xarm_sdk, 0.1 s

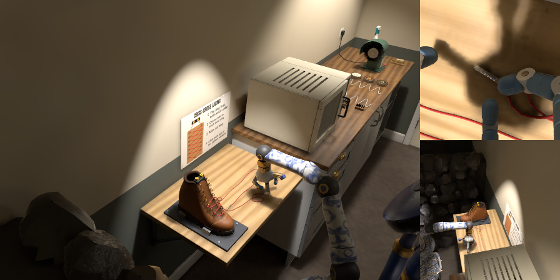R 517 -291 826, -9 -19 -98, 40 89 -21, 53, tips 0 -68 147, 15 9 132, -15 9 132. Base. Camera 121 1125 2038, 38 -75 -54, -87 -48 5
arm.set_servo_cartesian([517.2, -291.0, 825.7, -167.7, -0.3, 155.5])
arm.set_gripper_position(317)
arm.move_thumb(0.0, -67.9, 146.9)
arm.move_index(15.5, 8.7, 131.9)
arm.move_middle(-15.3, 9.0, 131.8)
base.move(0.0, 0.0, 0.0)

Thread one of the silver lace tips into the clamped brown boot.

arm.set_servo_cartesian([517.2, -291.1, 825.9, -167.7, -0.3, 155.5])
arm.set_gripper_position(312)
arm.move_thumb(0.0, -63.9, 146.5)
arm.move_index(16.8, 9.4, 132.5)
arm.move_middle(-16.5, 9.7, 132.4)
base.move(-0.1, 0.0, 0.0)
